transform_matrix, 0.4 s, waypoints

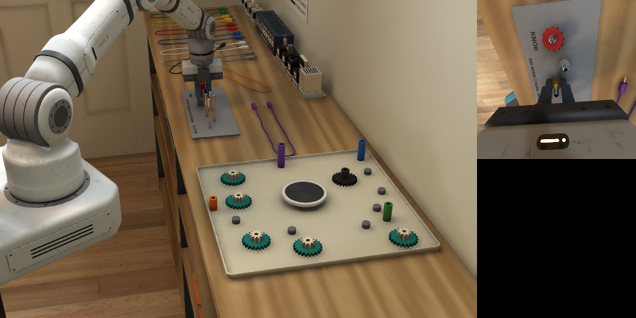R 683 318 23, 0 0 -100, 86 -50 0, 17. Base. Camera -367 -1116 837, 55 67 -49, 77 -64 -1
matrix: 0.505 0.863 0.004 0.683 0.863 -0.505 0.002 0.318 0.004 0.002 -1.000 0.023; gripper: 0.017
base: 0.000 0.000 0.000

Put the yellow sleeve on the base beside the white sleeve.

matrix: 0.505 0.863 0.005 0.683 0.863 -0.505 0.003 0.318 0.005 0.003 -1.000 0.023; gripper: 0.028
